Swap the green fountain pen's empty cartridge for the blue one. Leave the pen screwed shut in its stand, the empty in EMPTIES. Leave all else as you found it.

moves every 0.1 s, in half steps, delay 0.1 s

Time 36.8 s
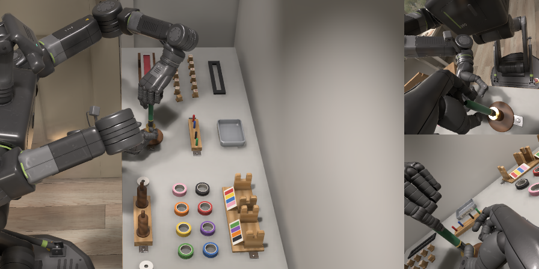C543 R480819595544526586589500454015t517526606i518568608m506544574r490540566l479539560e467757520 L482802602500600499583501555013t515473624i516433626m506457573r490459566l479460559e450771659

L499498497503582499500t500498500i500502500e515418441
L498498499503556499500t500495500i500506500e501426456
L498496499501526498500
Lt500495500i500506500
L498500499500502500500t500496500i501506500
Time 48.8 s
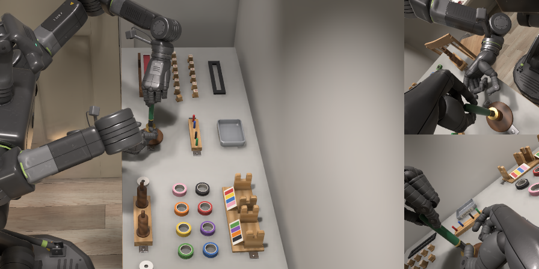C543 R480819595544526586589500455015t517526606i518568608m506544574r490540566l479539560e467757520 L482802602499600501502499600000t503467623i518448624m507456567r490460559l479460554e426755677

L500494500499398497500e432456517
L498494499499404497500t515485496i501513494m500500497l500499498
L498494499501408498500e453432482
L498494499501414498500i501511495m500499498r500499499l500499499
L498494499501418498500e485450471
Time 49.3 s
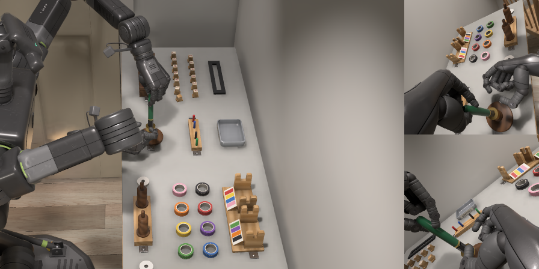C543 R480819595544526586589500455015t517526606i518568608m506544574r490540566l479539560e467757520 L482802602499600500425499566000t498462620i519452623m507456564r490459557l478459552e413741676

L500494500503418499500e507472477
L500498500503414499500t516485497i502510495r499498499e532488475
L499498497503410499500e550494468
L499498497501402498500e569502457
L498498495500406500500t511483496i502513494m500499500e566490445
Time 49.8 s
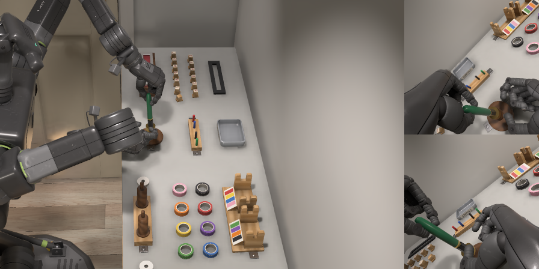C543 R480819595544526586589500455015t517526606i518568608m506544574r490540566l479539560e467757520 L482802603500600500400500495001t504467623i517448624m507455563r490457556l478458551e422738669

L497498496500438500500
L497496496
Lt507482495i503515493
Lt506488497i502510496
Lt507492499i501506498
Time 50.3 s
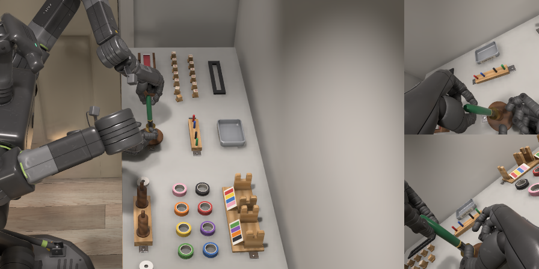C543 R480819595544526586589500455015t517526606i518568608m506544574r490540566l479539560e467757520 L482802603500600500408500460002t504467623i517447624m507455563r490457556l478458551e426736663

Lt507493499i500505498
hold
L499498497
L499498497
hold
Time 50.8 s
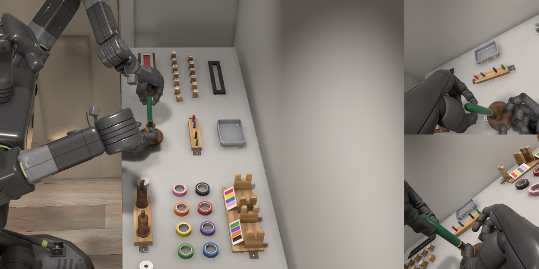C543 R480819595544526586589500455015t517526606i518568608m506544574r490540566l479539560e467757520 L483802603500600500408500460004t507468623i517445625m507455563r490457556l478458551e427736663

hold
L499492497
L499488497
L496484498
L496482498t505493499m500501501r500500501
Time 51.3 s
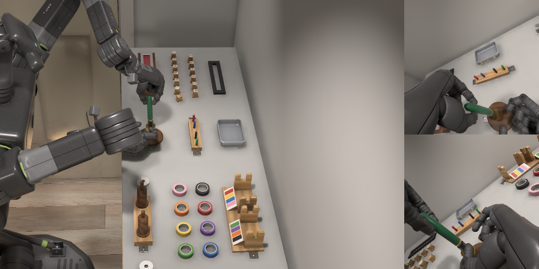C543 R480819595544526586589500455015t517526606i518568608m506544574r490540566l479539560e467757520 L483801602500600500408500460004t507468623i517445625m507455563r490457556l478458551e426736663

hold
hold
Li501507498l501500501
hold
hold
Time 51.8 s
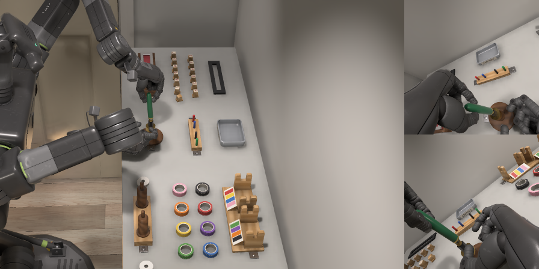C543 R480819595544526586589500455015t517526606i518568608m506544574r490540566l479539560e467757520 L483799603500600500408500460004t509469624i517445625m507456564r490457557l478458552e426735663

hold
L499474497t502491498i501508497
L498454499i501509497l500500499
L497446512i501510496m500500499r500500499
L497456530500502500500t502490497e480514528
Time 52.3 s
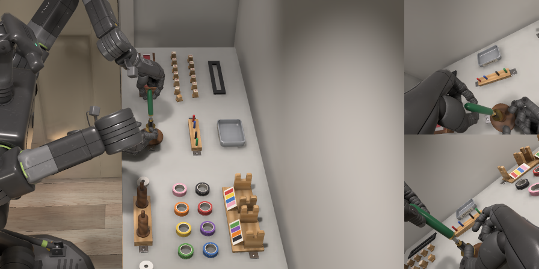C543 R480819595544526586589500455015t517526606i518568608m506544574r490540566l479539560e467757520 L483793603500600500408500460004t509469624i517445625m507456564r490457557l478458552e423734664

L501470558502510501500e475544557
R499500502 L503490588503520504500t502489497i502510496e460562576
R505504513 L502508605503528504500e444574582
R509508524 L502526605503532504500t502487497i502512495e437580578
R511512527 L500560580505530503500t502486496i502513495
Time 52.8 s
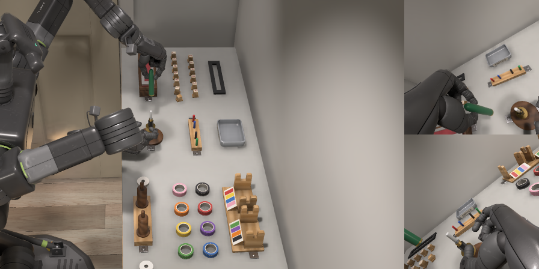C543 R481820597544526586589500455015t517526606i518568608m506544574r490540566l479539560e467758522 L483790623498600501403498475003t507469623i517446625m507456563r490457556l478458551e412750682

R511512527 L501588549505526503500t502484496i502515494
R512514526 L500598520504518502500t503484495i502516493
R512512526t500503500i500497500 L498594504t506490498i500509496
R506506516t500505500i500495500 L497578496t509495500i499504499m500499500e500526509
R500500504 L497560496i500504499e502518505
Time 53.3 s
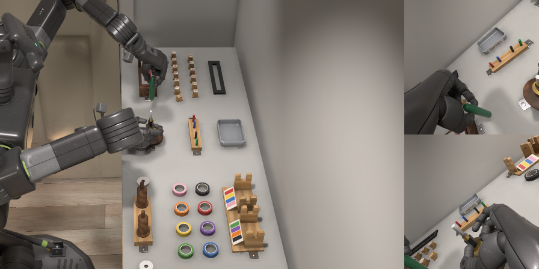C543 R484824604544526586589500455013t517527606i518567608m506544574r490540566l479539560e467762526 L484813633496600504400497491000t502467622i517448624m507456563r490457556l478458551e409764688

Ri500495500 L497538496e504512502
Ri500495500 L498520499i501507497e499504502
Rt500501500 L498508499e499506502
Rt500502500i500495500 L499502497e499504502
R499500497t500503500i500495500
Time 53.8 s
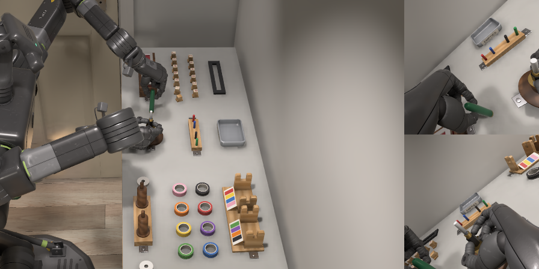C543 R484824605544526586589500455005t517532607i518560608m506543574r490540566l479539560e467762527 L483821633497600504400497491004t508469624i516445625m507455563r490457556l478458551e409765689

R499502497t500501500 Lt503494499i501505498
Rt501502498i501498498 Lt501498500i500502500
R500502500t501506496i501495496m500500497r500500498l501501498 L498500499t500501500i500499500
Rt501509495i502492495r500500497 Lt500501500i500499500
Ri501492496m500500497l501500497 Lt501502500i500498500
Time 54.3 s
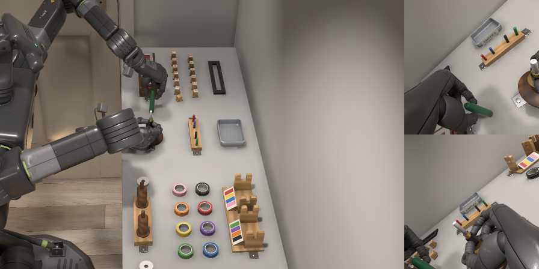C543 R484824605544526586589500454003t518533606i519558607m506544573r490540565l479539559e467763527 L483821633497600504400497491006t507470624i516444625m507455563r490457556l478458551e409765689

Rt500509497i502491496m500500497r500500497l500500497 Lt501502500i500497500
Rm500500497r500500497 Lt502506500i499492500m500500502r500501501l500501501
Rm500500497r500500497l500500498 Lt504507500i499489500m500499504r500501504
Rm500500497r500500497l500501498 Lt505504500m499501505l501502505
Lt505501500i499494500m499502507r500501507l500501503
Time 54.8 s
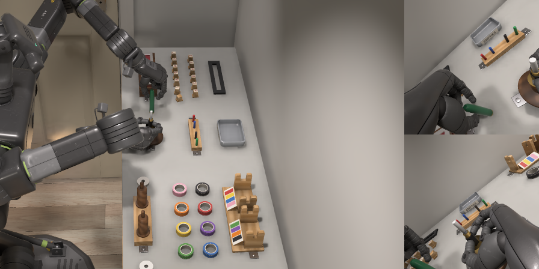C543 R484824605544526586589500455002t519534606i520558608m506544568r491540561l479539555e467763527 L483821633497600504400497491017t510476624i516435625m507454566r490458558l478459552e409765689

Ri500491495m500500497r500501497l500501498 Lr500501505l500501503
Lt503499500r500501505l500501505
Rm500500497l500501498 L499494497m500500502r500500502l501501504
Rm500501498r499501499 L499482497m500500502r500500502
L498468499m500500502l501500501
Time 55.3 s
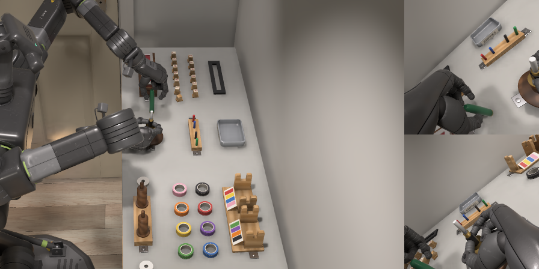C543 R484824605544526586589500454002t518534606i518558608m506544564r491540557l478541552e467763527 L483820633497600504400497491017t515476624i515431625m506457572r490459565l478461559e409765689

L498454499m500500502
Rm500501499r500501499l500501499 L499448497
L499448497
L497456496
Rr500502499 L498472499
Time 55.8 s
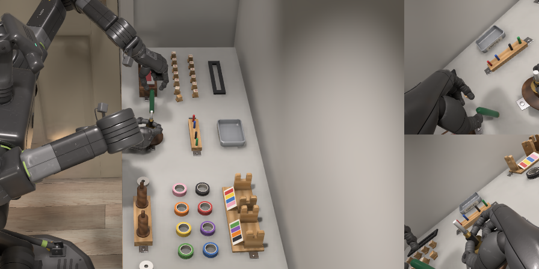C543 R484824605544526586589500454003t518534606i518558608m506545563r490542556l478542551e467763527 L483809633497600504400497491017t515476624i515431625m506457574r490459566l479461559e408762688

hold
hold
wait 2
L497498496
Lt500504501i500495501
Lt499515502i499483502
